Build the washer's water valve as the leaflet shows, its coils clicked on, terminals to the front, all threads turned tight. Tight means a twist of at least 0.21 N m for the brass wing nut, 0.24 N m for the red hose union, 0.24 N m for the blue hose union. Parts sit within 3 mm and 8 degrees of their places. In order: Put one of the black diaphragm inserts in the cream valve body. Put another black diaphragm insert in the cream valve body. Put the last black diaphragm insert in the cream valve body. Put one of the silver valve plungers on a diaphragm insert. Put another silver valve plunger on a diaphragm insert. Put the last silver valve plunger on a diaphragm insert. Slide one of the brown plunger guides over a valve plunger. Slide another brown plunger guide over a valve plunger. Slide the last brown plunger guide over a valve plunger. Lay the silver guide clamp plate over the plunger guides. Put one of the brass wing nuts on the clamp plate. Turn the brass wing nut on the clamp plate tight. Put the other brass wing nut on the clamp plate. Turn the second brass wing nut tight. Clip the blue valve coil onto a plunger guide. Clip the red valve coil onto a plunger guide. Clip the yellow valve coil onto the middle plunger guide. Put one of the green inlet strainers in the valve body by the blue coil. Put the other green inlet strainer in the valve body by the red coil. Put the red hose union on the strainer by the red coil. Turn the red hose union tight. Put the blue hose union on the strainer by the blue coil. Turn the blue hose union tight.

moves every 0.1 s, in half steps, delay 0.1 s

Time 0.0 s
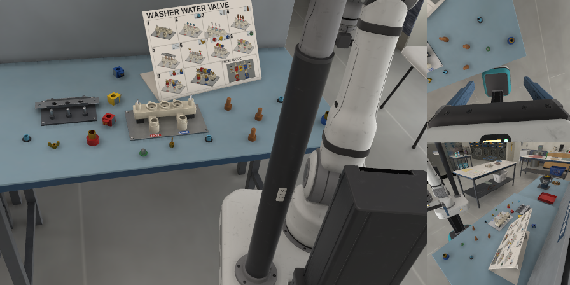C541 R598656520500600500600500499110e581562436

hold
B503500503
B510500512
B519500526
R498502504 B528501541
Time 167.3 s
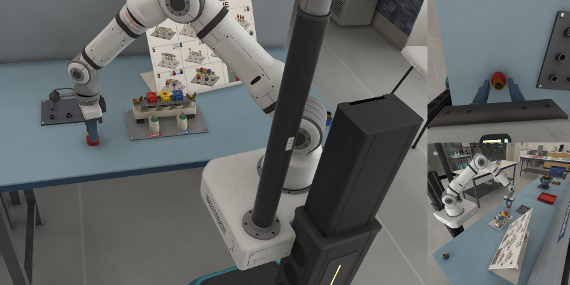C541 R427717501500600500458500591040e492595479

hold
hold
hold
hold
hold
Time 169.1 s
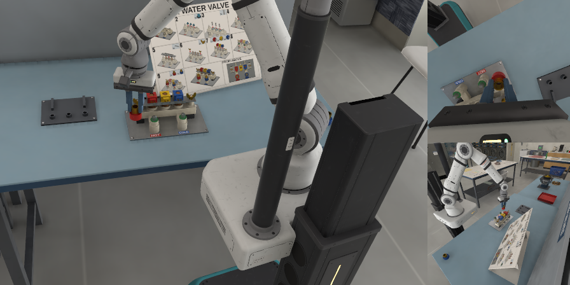C541 R461699514499600500400499497020e517576482

R556500522502394499500
R529508513501416497500
R510510505501442497500
R503506501500472500500
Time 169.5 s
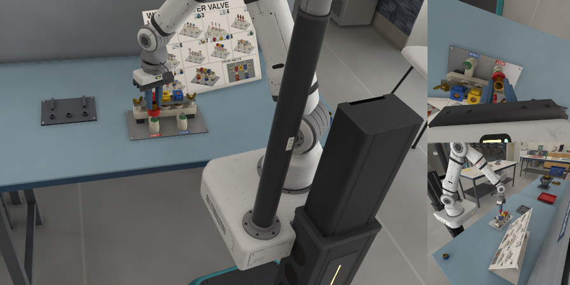C541 R471699519500600500423500436020e524572483

R502502499500490500500
hold
R500500500500500500500
hold
hold
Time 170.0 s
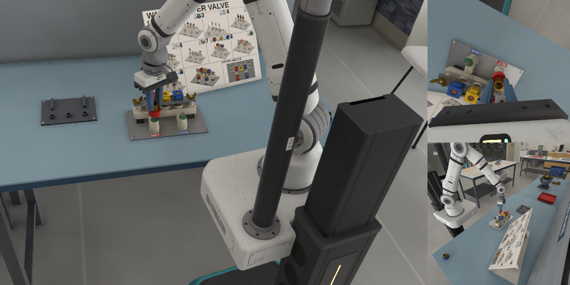C541 R471700519500600500429500430020e524572484

hold
R500502500
R498506501
R498510501
R500512500
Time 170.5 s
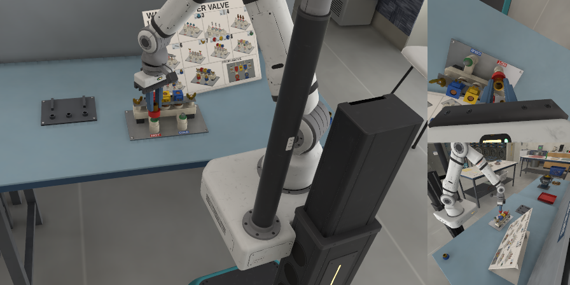C541 R471701519500600500429500430020e523573484

R500516500
R500518500
R500520500
R502520499
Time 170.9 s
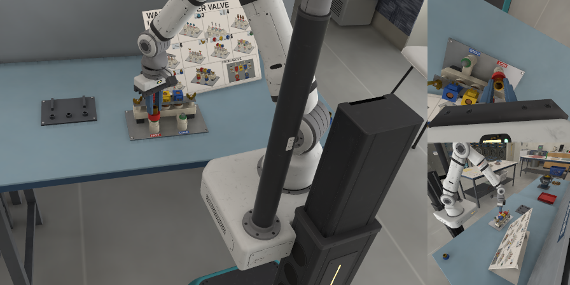C541 R471704519500600500429500430020e521574486

R500514500
hold
hold
R500502500500546500500
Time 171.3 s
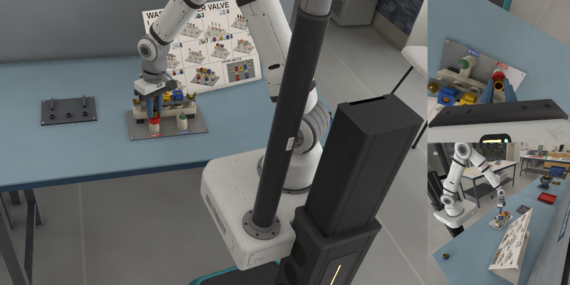C541 R471707519500600500429500430020e520575486

R500502500501594502500
R501502502500616500500
R501502502500618500500
R501502502500618500500
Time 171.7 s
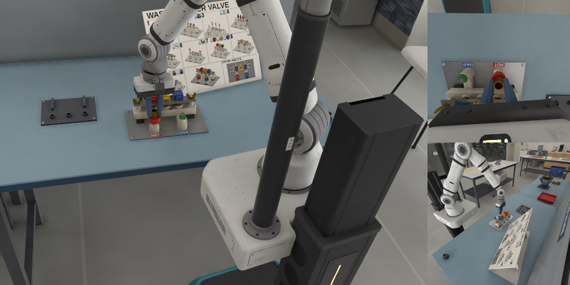C541 R471707519500600500403500474020e520575486

R501502502500618500500
R503502501500618500500
R503502501500618500500
R503502501500618500500
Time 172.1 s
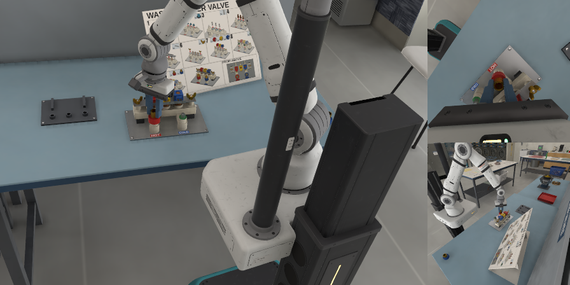C541 R471707519500600500416500554020e520575486

R503502501500618500500
R503502501500620500500
R503502501500620500500
R503502501500618500500
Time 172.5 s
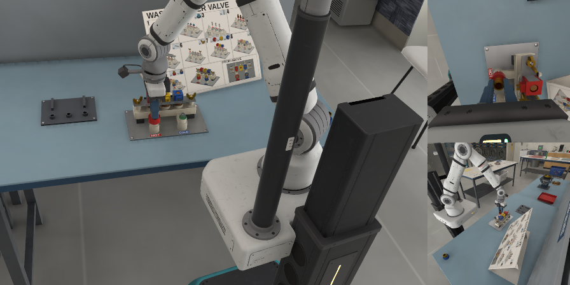C541 R471707518500600500484500599020e520575486

R503502501500618500500
R503502501500618500500
R503502501500618500500
R502502499500618500500
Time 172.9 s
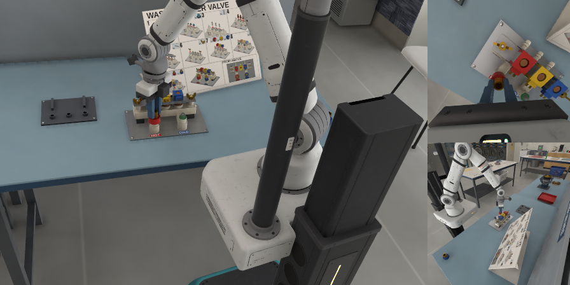C541 R471707518500600500563500578020e520575486

R502502499500618500500
R502502499500618500500
R502502499500618500500
R502502499500618500500
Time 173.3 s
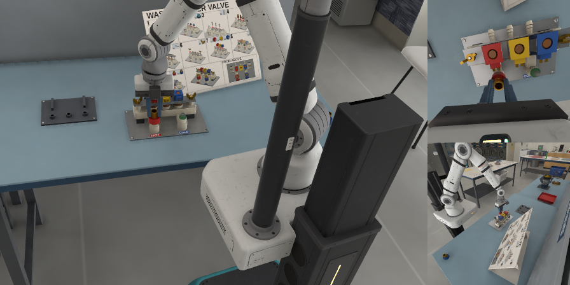C541 R471707518500600500600500506020e520575486

R502502499500618500500
R502502499500620500500
R502502499500620500500
R502502499500618500500
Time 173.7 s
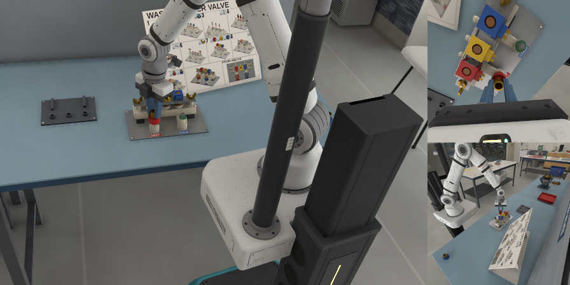C541 R471707518500600500563500422020e520575486

R502502499500618500500
R500502500500618500500
R500502500500610500500
R500502500500572500500
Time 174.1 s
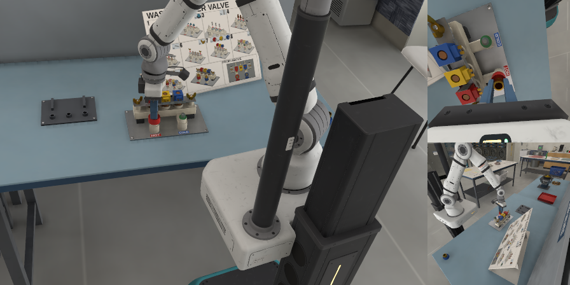C541 R471707518500600500495500400020e520575486

hold
hold
hold
R500502500500500500510
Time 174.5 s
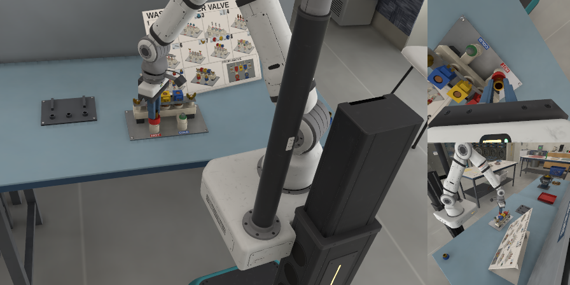C541 R471707519500600500464500407020e520575486

R500502500500500500507
hold
hold
R502498499500476500500
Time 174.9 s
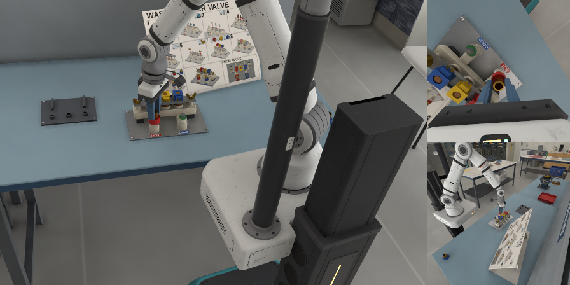C541 R471708519500600500464500407027e519576486

R502498499500430500500
R502498499500396500500
R500498500500384500500
R500498500500384500500
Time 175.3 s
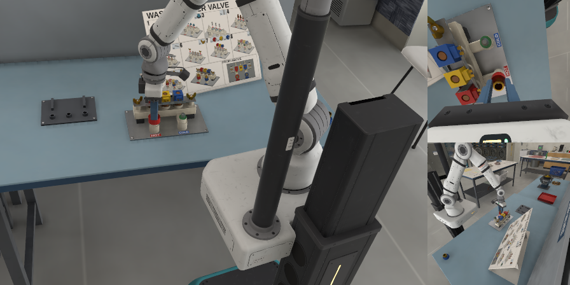C541 R471707518500600500516500401027e520575486

R500500500500384500500
R500500500500382500500
R500500500500382500500
R500500500500382500500
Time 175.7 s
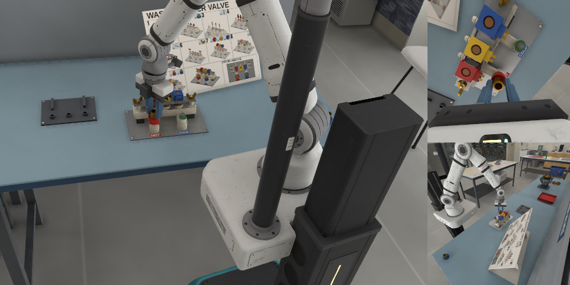C541 R471707518500600500584500446027e520575486

R500500500500384500500
R500500500500384500500
R500498500500382500500
R501498502500382500500
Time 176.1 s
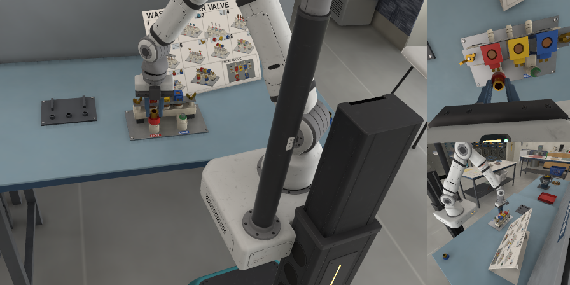C541 R471707518500600500593500536027e520575486

R501500502500384500500
R500500500500384500500
R499500498500382500500
R502500499502382499500
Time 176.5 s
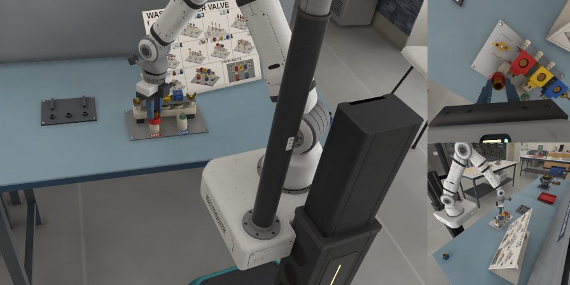C541 R471707519500600499546500589027e520575486

R502500499503382501500
R500500500500384500500
R500498500500384500500
R500500500500382500500
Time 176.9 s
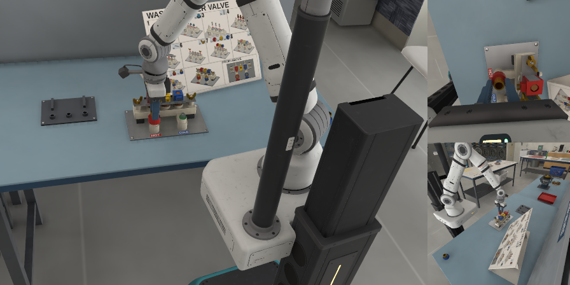C541 R471707518500600500465500594027e520575486

R500500500500382500500
R500500500500384500500
R500500500500384500500
R500500500501382502500
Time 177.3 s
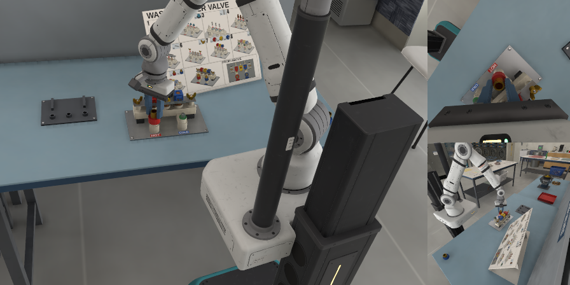C541 R471707518500600499407500537027e520575486

R500500500501382502500
R500498500502382499500
R500498500502382499500
R500500500500408500500
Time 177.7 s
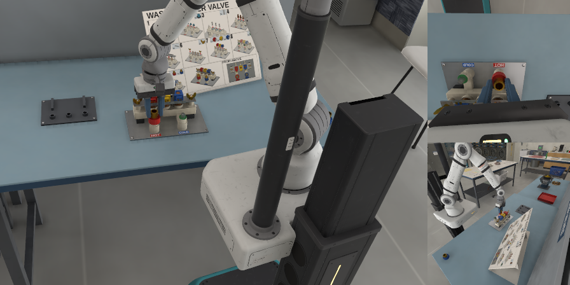C541 R471707519500600500411500455027e520575486

R502500499500454500500
hold
R500500500500498500500
hold
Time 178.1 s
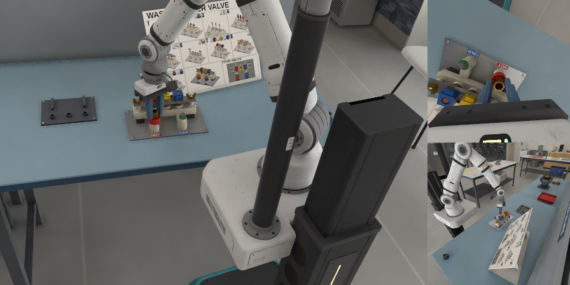C541 R471707518500600500429500430027e520575486

hold
hold
R500498500500502500473
hold
hold
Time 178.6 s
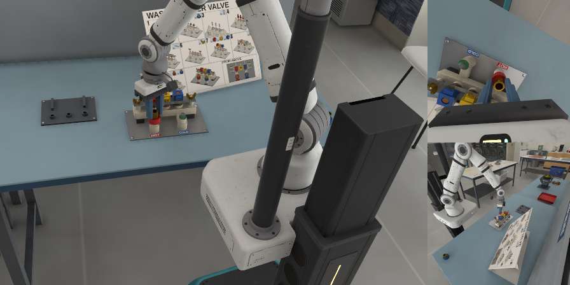C541 R471707519500600500429500430026e520575486

R500500500500506500500
R500500500500542500500
R501500502500584500500
R501500502500606500500
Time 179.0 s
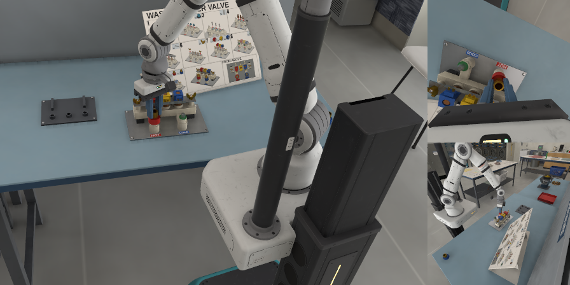C541 R471707518500600500417500445020e520575486

R501500502500610500500
R501500502500610500500
R501500502500610500500
R503500501500608500500
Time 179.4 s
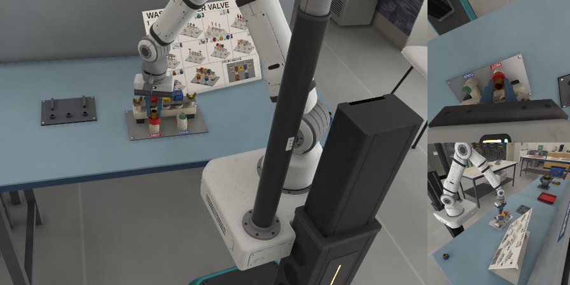C541 R471707518500600500401500510020e520575486

R503500501500608500500
R503500501500610500500
R503500501500610500500
R503500501500610500500
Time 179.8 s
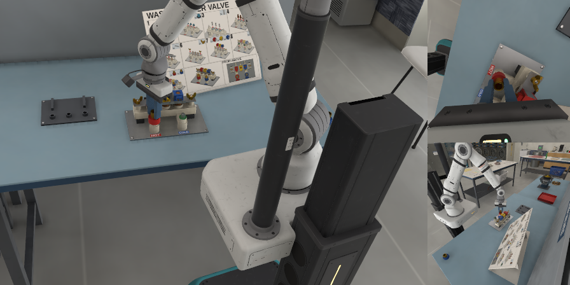C541 R471707518500600500436500577020e520575486

R503500501500610500500
R503500501500610500500
R503500501500610500500
R503500501500610500500
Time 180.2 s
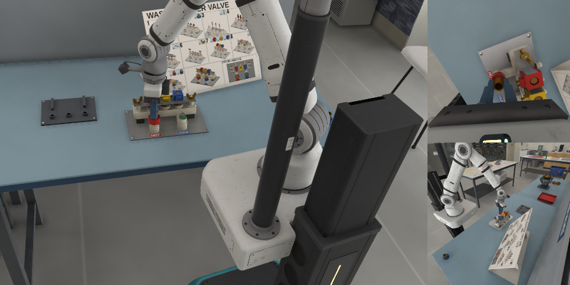C541 R471707518500600500509500600020e520575486

R503500501500610500500
R502500499500610500500
R502500499500610500500
R502500499500610500500
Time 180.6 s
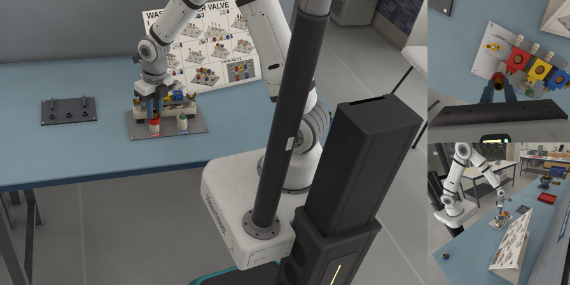C541 R471707519500600500583500556020e519575486

R502500499500610500500
R502500499500610500500
R502500499500610500500
R502500499500610500500
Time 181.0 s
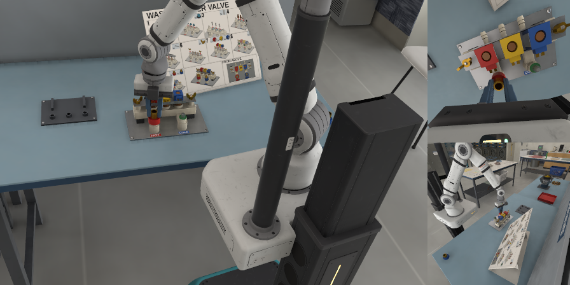C541 R471707519500600500600500491020e519575486

R502500499500608500500
R502500499500608500500
R502500499500610500500
R502500499500610500500
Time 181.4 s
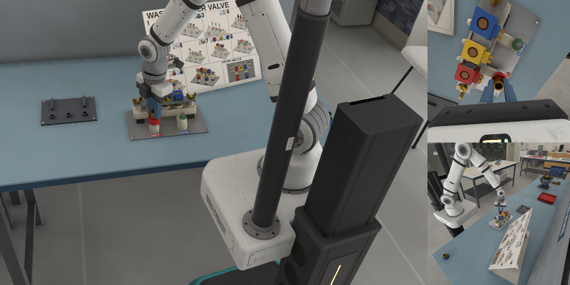C541 R471708519500600500557500418020e520575486

R502500499500610500500
R500500500500610500500
R500500500500602500500
R500498500500566500500
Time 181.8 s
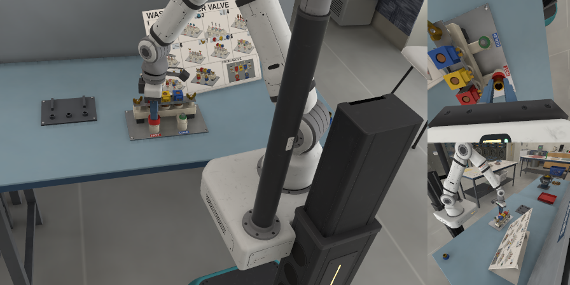C541 R471708518500600500492500400020e519575486

hold
hold
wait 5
R500496500500502500510
R500496500500502500506
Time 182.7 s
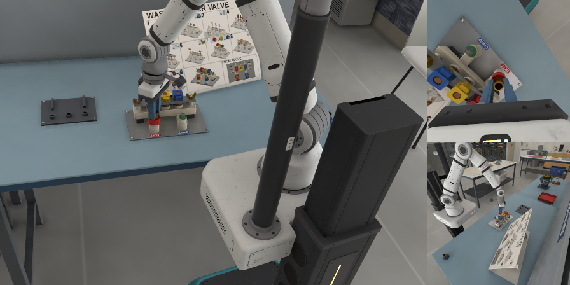C541 R471708518500600500464500407020e519576486

hold
hold
R502500499500476500500
R500500500500434500500
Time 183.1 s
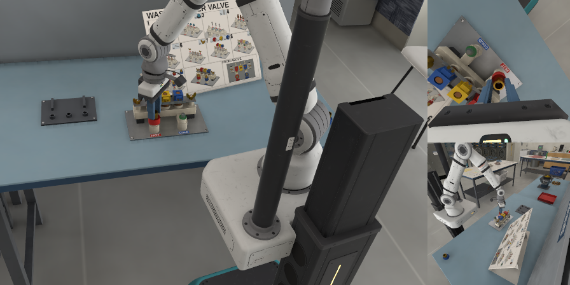C541 R471707518500600500464500407026e520575486

R500500500500402500500
R500500500500392500500
R502500499500392500500
R502500499500392500500
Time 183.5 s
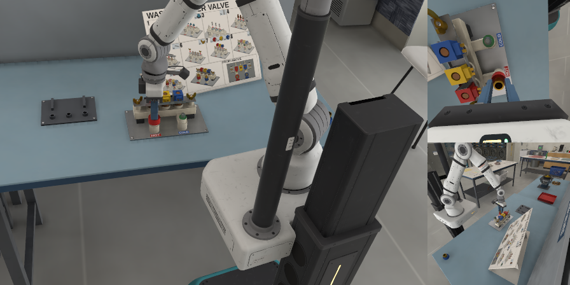C541 R471707518500600500530500405026e520575486

R500500500500390500500
R500500500500390500500
R500500500500390500500
R500500500500390500500
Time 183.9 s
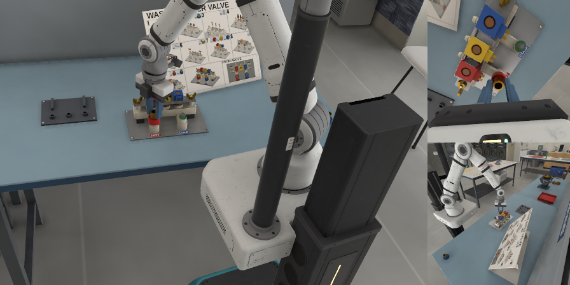C541 R471707518500600500584500445026e520575486

R500500500500390500500
R500500500500392500500
R500498500500392500500
R500498500500390500500
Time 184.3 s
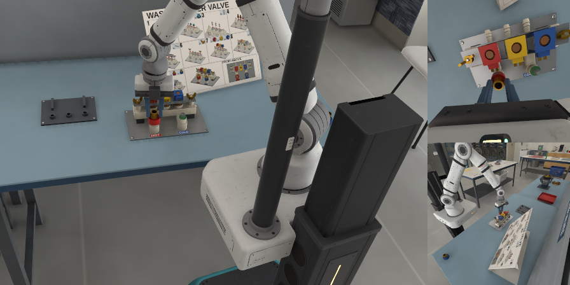C541 R471707518500600500598500520026e520575486

R500500500500390500500
R500500500500390500500
R500500500500390500500
R500500500503390501500
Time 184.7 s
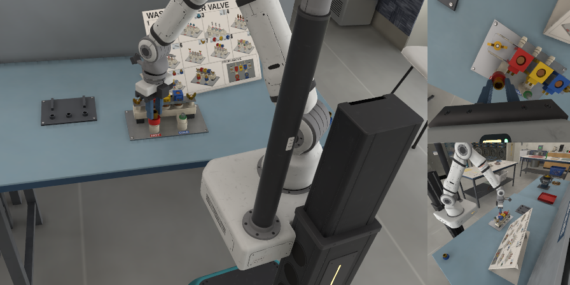C541 R471707518500600499547500588026e520575486

R500500500503392501500
R500498500500392500500
R500498500500390500500
R501500502500390500500
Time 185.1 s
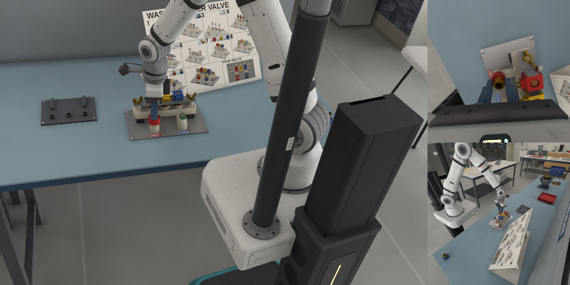C541 R471707518500600500481500598026e520575486

R502500499502390499500
R500500500502390499500
R500500500500390500500
R500500500500392500500
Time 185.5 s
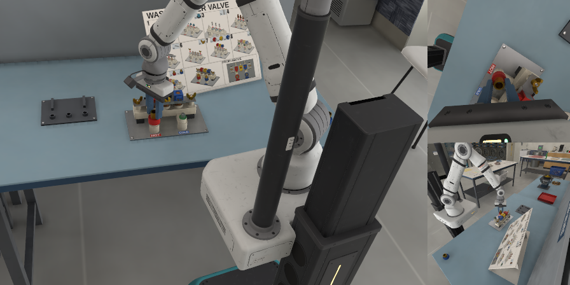C541 R471707518500600500417500555026e520575486

R500500500500392500500
R500500500500390500500
R500500500500390500500
R500500500501390502500
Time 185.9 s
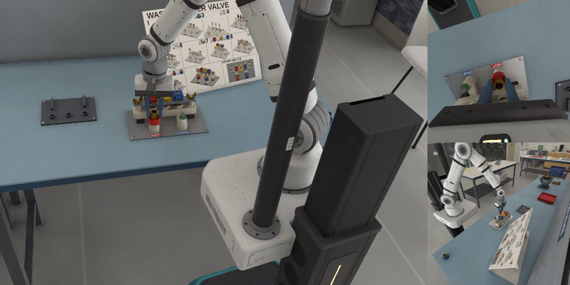C541 R471707518500600500402500481026e520575486

R500498500501414502500
R502498499500456500500
hold
R500500500
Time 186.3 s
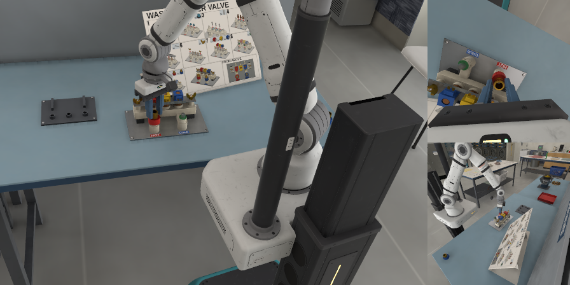C541 R471707519500600500429500430026e520575486

hold
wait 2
R500502500
hold
hold
